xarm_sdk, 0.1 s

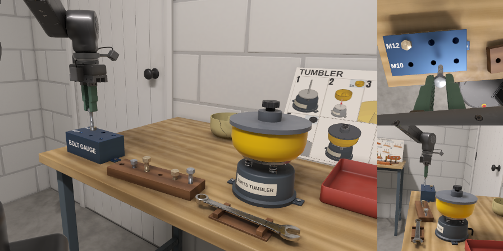R 590 -204 155, 0 -1 -100, -86 -51 1, 16. Base. Camera -278 -151 318, 89 -37 -25, -38 -93 1
arm.set_servo_cartesian([589.9, -203.6, 155.4, 179.7, -0.2, -59.2])
arm.set_gripper_position(123)
base.move(0.0, 0.0, 0.0)

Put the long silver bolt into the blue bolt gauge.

arm.set_servo_cartesian([602.3, -197.1, 148.1, 180.0, -0.2, -59.1])
arm.set_gripper_position(0)
base.move(-0.1, -0.1, 0.0)
